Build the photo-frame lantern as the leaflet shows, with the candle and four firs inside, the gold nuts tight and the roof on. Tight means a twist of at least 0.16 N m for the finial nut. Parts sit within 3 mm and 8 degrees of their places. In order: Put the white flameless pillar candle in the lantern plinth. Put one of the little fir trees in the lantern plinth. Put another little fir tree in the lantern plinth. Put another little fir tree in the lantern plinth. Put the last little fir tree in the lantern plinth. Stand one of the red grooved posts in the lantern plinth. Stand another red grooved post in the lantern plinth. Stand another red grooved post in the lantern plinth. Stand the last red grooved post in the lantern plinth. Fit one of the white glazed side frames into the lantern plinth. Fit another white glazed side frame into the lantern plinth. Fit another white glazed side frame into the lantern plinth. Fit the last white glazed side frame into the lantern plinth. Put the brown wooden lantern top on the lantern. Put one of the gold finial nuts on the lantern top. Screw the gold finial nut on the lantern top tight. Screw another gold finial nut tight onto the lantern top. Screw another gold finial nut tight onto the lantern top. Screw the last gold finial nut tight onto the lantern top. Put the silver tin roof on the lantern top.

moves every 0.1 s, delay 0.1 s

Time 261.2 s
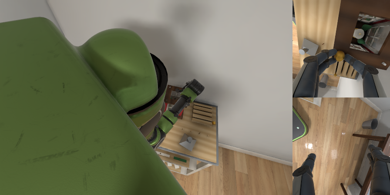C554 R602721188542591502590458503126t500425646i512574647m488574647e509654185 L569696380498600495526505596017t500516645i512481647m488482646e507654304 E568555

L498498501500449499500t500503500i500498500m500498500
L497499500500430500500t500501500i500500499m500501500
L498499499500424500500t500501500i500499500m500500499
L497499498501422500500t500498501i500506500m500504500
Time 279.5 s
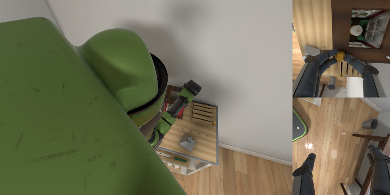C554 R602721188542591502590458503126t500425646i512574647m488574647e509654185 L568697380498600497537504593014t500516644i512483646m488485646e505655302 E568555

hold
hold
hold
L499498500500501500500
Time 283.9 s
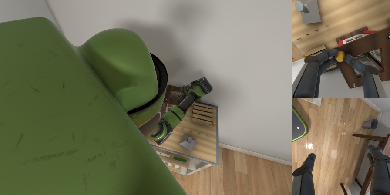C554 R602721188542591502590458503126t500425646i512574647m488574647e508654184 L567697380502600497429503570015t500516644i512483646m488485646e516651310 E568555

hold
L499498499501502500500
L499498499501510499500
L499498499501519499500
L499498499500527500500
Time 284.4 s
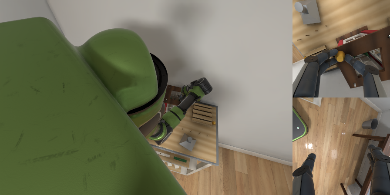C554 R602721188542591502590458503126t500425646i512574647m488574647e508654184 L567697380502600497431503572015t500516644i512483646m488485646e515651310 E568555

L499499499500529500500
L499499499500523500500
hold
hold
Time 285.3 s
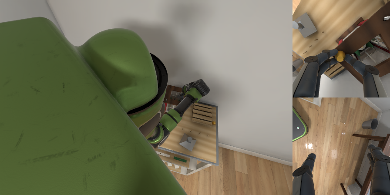C554 R602721188542591502590458503126t500425646i512574647m488574647e509654185 L567697380502600497457504590014t500516644i512483646m488486646e512652307 E568555

L499499500500520500500
L499499499500521500500
L499499499500516500500
L499499499501510500500
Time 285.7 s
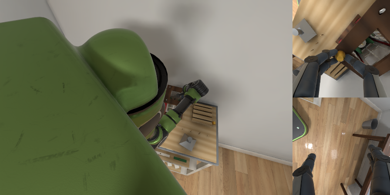C554 R602721188542591502590458503126t500425646i512574647m488574647e509654185 L568697380501600496473504596014t500516644i512483646m488486646e510653306 E568555

hold
hold
hold
L499499500500508500500
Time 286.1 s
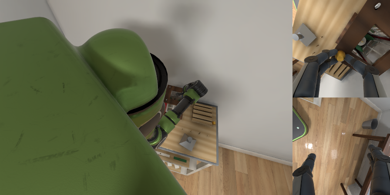C554 R602721188542591502590458503126t500425646i512574647m488574647e509654185 L568697380500600497480503598014t500516644i512483646m488486646e509653305 E568555

L499498500500515500500
L499499500500520500500
L499499500500521500500
L499499500500516500500i500522491m500516493
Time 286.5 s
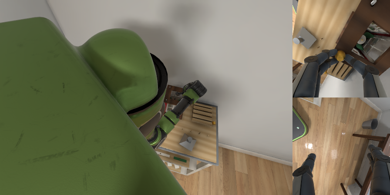C554 R602721188542591502590458503126t500425646i512574647m488574647e509654185 L568697380500600497491503600015t500516644i512482647m488486646e508654304 E568555

L498499500
Lt500481492i500523490m500513494
L497499500501502499500
hold
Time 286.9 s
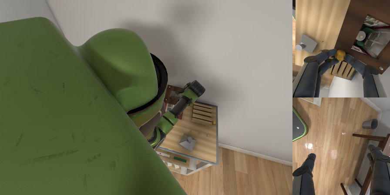C554 R602721188542591502590458503126t500425646i512574647m488574647e508654185 L568697380499600496505504600013t500516644i512482647m488489645e507654304 E568555

hold
L498499501
Lt500490497i500513496m500506498
Lt500501500i500501500m500500501
Lt500502500i500499500m500498500
Lt500503500i500498500m500497500
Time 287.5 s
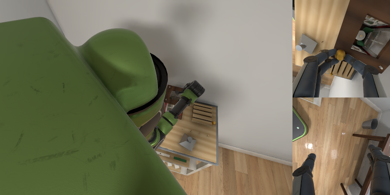C554 R602721188542591502590458503126t500425646i512574647m488574647e509654185 L568697380500600497505503600014t500516644i512480647m488488646e507654303 E568555

Lt500503499i500497499m500497499
Lt500508501i500494500m500489500
Li500494499m500488500
Lt500506501i500497500m500488500
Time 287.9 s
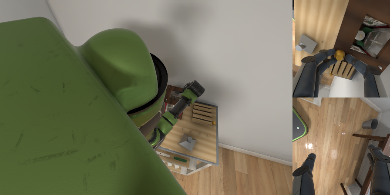C554 R602721188542591502590458503126t500425646i512574647m488574647e509654185 L568697380500600497506503600023t500520644i512476647m488483646e507654303 E568555

Lt500503501m500495501
Lt500502500i500501500
L499499499500491500500m500501500
L497498498499476500500t500501500
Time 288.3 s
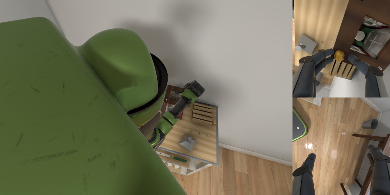C554 R602721188542591502590458503126t500425646i512574647m488574647e509654185 L568697380500600497506503600036t500526645i512473647m488473647e507654303 E568555

L496498498499460500500m500501500
L496498499500451500500
L497499499500447500500
L498499499500446501500
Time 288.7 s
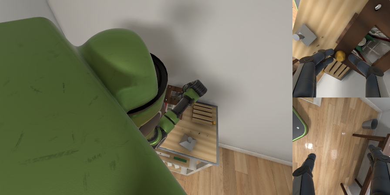C554 R602721188542591502590458503126t500425646i512574647m488574647e509654185 L567697380501600496473504596036t500527645i512474647m488474647e510653305 E568555

L498499498500445501500
L499499498500445501500
L499499498500454501500t500496500i500505500m500505500
L499499499500470501500
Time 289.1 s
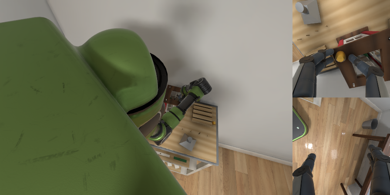C554 R602721188542591502590458503126t500425646i512574647m488574647e509654185 L567697379503600498424504565036t500527645i512474647m488474647e516651310 E568555

Lt500496500i500505500m500505500
Lt500496500i500505500m500505500
Lt500496500i500505500m500505500
Lt500496500i500505500m500505500
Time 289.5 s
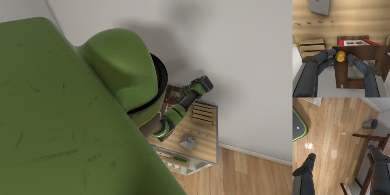C554 R602721188542591502590458503126t500425646i512574647m488574647e509654184 L567697379503600499410503543026t500522645i512479647m488479647e519649313 E568555

Lt500496500i500505500m500505500
Lt500496500i500501500m500505500
L499500499500505500500t500500501i500501500m500501500
L498500500500514500500t500492497i500508497m500507497
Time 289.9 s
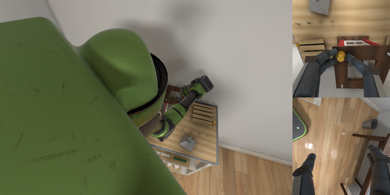C554 R602721188542591502590458503126t500425646i512574647m488574647e509654185 L567697379503600498410503543019t500519646i512482647m488484647e519649313 E568555

L498500500500523500500t500483492i500515494m500513494
L499499500500529500500t500482491i500516494m500514494
L499499499501527500500t500482492i500516494
Lt500481492i500519493m500515494
